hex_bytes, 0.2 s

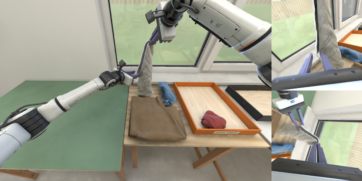R 87 144 560, -19 64 75, -16 -77 62, 4. L 3 355 578, 52 36 77, 79 13 -60, 36. Base. Head 0 41. Camera 531, 0 66 75, 100 0 0

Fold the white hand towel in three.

800800800800800800FFF81B7F6801800800800C59800800800800800
